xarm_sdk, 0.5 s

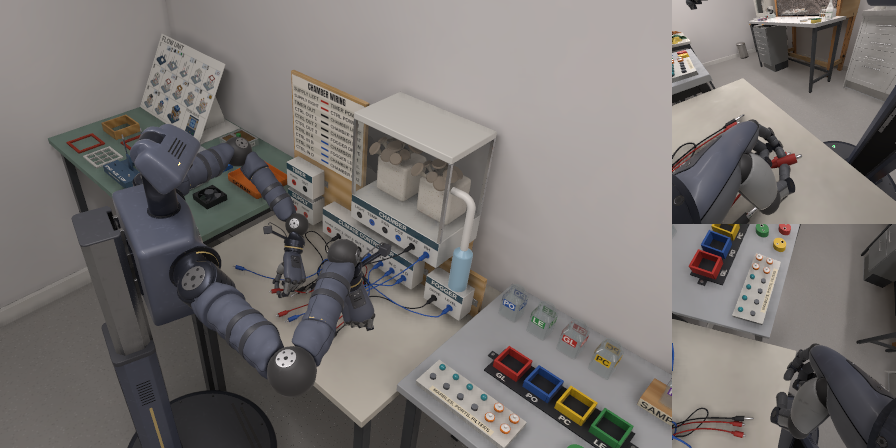R 411 -339 1060, 18 49 -85, 0 -87 -50, 9, tips 18 30 106, 18 64 108, 7 43 74, -10 40 66, -22 39 60. L 333 16 860, -49 7 -87, 9 100 3, 1, tips 18 -35 106, 19 -57 107, 7 -45 62, -10 -42 55, -22 -41 51. Base. Camera -143 -1209 2133, 39 69 -61, 88 -48 1
right.set_servo_cartesian([410.6, -338.7, 1059.7, -149.8, -8.8, -4.9])
right.set_gripper_position(79)
right.move_thumb(17.6, 29.8, 106.2)
right.move_index(17.5, 64.2, 108.1)
right.move_middle(6.7, 43.2, 73.6)
right.move_ring(-10.2, 40.0, 66.0)
right.move_little(-21.6, 38.6, 59.6)
left.set_servo_cartesian([333.1, 15.6, 860.4, 178.1, -29.5, 175.7])
left.set_gripper_position(7)
left.move_thumb(17.9, -35.3, 105.6)
left.move_index(19.0, -57.5, 107.5)
left.move_middle(6.5, -44.7, 61.9)
left.move_ring(-9.6, -41.7, 55.3)
left.move_little(-21.8, -41.3, 50.5)
base.move(0.0, 0.0, 0.0)

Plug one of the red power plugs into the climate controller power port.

right.set_servo_cartesian([410.9, -339.3, 1059.3, -149.8, -8.8, -4.9])
right.set_gripper_position(82)
right.move_thumb(17.4, 30.3, 106.3)
right.move_index(17.2, 64.1, 108.1)
right.move_middle(6.6, 43.3, 73.8)
right.move_ring(-10.3, 39.9, 66.0)
right.move_little(-21.1, 39.1, 59.2)
left.set_servo_cartesian([381.5, 32.8, 919.8, 156.6, -26.6, 156.5])
left.set_gripper_position(0)
left.move_thumb(20.7, -53.9, 93.6)
left.move_index(22.5, -39.2, 95.3)
left.move_ring(-10.6, -43.7, 55.3)
left.move_little(-21.5, -41.3, 50.4)
